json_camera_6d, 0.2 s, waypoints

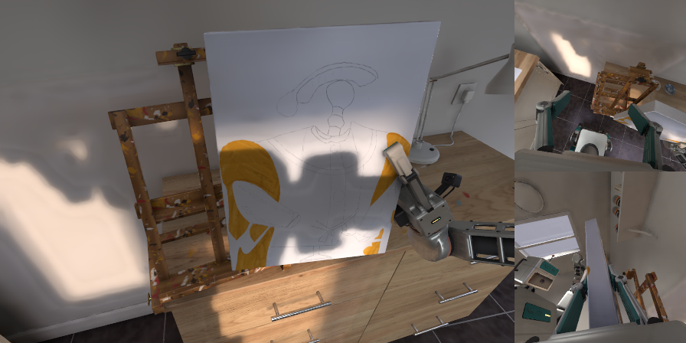R 215 -36 457, -59 -67 -45, -16 -45 88, 36. L -204 -170 247, -18 39 90, 94 -20 27, 122. Camera 602, 0 -80 -60
{"right": {"position": [0.215, -0.036, 0.457], "rotation": [0.789, -0.593, -0.160, -0.163, -0.453, 0.877], "gripper": 0.036}, "left": {"position": [-0.204, -0.170, 0.247], "rotation": [-0.291, -0.897, 0.332, 0.940, -0.204, 0.274], "gripper": 0.122}}

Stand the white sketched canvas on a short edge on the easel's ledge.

{"right": {"position": [0.150, -0.042, 0.467], "rotation": [0.768, -0.632, -0.098, -0.256, -0.445, 0.858], "gripper": 0.026}, "left": {"position": [-0.205, -0.170, 0.247], "rotation": [-0.291, -0.897, 0.332, 0.940, -0.204, 0.273], "gripper": 0.122}}
